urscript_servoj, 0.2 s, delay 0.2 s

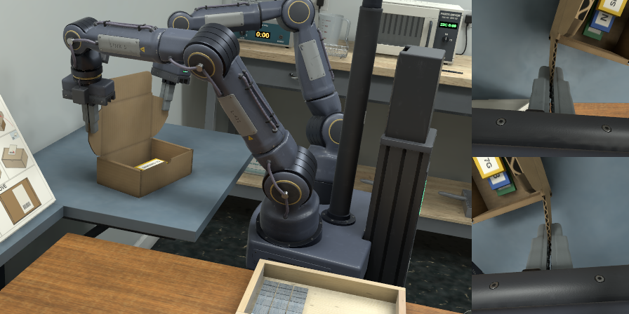R joints -37 32 -12 77 -6 73 -38, 487 -11 157, 7 16 -98, 92 -40 0, 2. L joints 8 29 12 65 -16 87 -84, 536 266 158, 1 -17 -98, -100 -5 0, 2. Torso joints 329. Base. Camera -246 1470 617, 31 -89 -34, -93 -36 9
servoj([-0.6480, 0.5502, -0.2029, 1.3519, -0.0979, 1.2713, -0.6652]) # right
rq_move(250) # right
servoj([0.1458, 0.5006, 0.2179, 1.1389, -0.2813, 1.5119, -1.4604]) # left
rq_move(250) # left
set_torso([0.329])
set_base([0.000, 0.000, 0.0000])

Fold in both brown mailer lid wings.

servoj([-0.9316, 0.5534, -0.4094, 1.4423, -0.1381, 1.1940, 0.2652]) # right
rq_move(254) # right
servoj([0.0104, 0.3128, 0.0820, 1.4338, -0.2788, 1.2772, -0.5903]) # left
rq_move(255) # left
set_base([0.000, 0.000, -0.0003])
